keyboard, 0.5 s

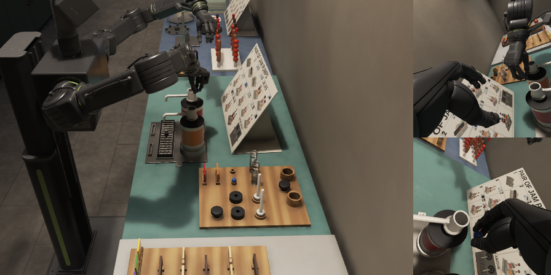R -42 740 1336, 0 100 0, 53 0 85, 8, tips 13 27 105, 20 47 106, 5 49 106, -9 36 47, -19 35 43. L -13 623 1514, 0 92 -39, -51 34 79, 54, tips 13 -6 105, 20 -73 105, 6 -73 105, -8 -34 55, -18 -33 50. Base. Camera 957, 0 58 81, 100 1 0

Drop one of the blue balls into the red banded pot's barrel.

R> a12 f2 w21 q1 x8 thumb -1 -2 1 index 1 1 1 middle 0 2 2
